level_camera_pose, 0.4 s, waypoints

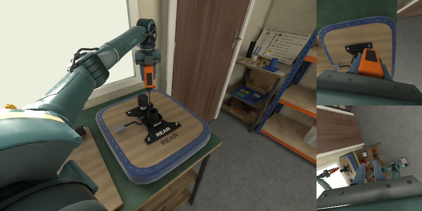R 561 266 -48, -21 77 60, 35 64 -69, 24. L -47 323 636, 0 100 -1, 97 0 25, 42. Base. Head 38 38. Camera 558, 0 61 79, 100 0 0
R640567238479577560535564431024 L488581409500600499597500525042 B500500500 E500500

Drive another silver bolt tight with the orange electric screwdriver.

R640567239479577560535563431024 L488585409500600498597501525032
